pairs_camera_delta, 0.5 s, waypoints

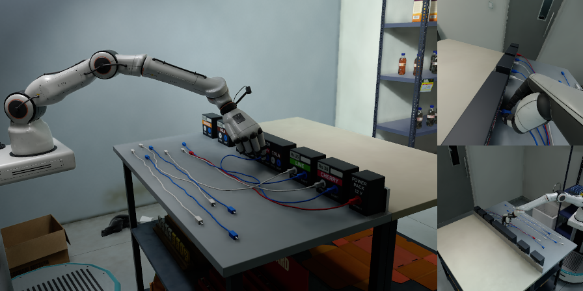R 155 35 1427, 38 83 42, 35 29 -89, 0, tips 21 52 176, 23 82 178, 9 63 92, -15 60 82, -31 58 74. Base. Camera 492, -4 -96 -28

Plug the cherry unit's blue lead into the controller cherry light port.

position x=-4 y=+1 z=-1 rotation rx=+0.1 ry=+0.0 rz=-0.1 thumb thumb_x=+2 thumb_y=+12 thumb_z=-3 index index_x=+2 index_y=-12 index_z=-4 middle middle_x=+0 middle_y=+0 middle_z=-3 ring ring_x=+0 ring_y=+1 ring_z=-2 little little_x=+0 little_y=+1 little_z=-1 | base forward=+0 left=+0 turn_left=+0.0
